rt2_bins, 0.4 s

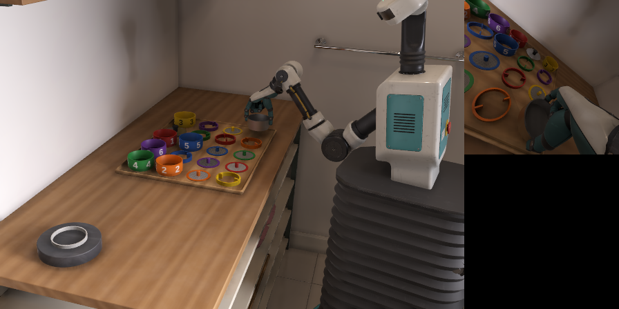R 590 -207 868, 0 0 -100, 98 17 0, 53, tips 15 -1 125, 15 92 125, 7 44 67, -10 39 59, -21 39 54. Base. Camera -181 1410 1543, 43 -80 -42, -87 -49 4

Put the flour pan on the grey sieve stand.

0 151 138 157 128 128 128 151 128 128 128 128 128 128 128 129 125 128 129 127 128 129 127 128 128 128
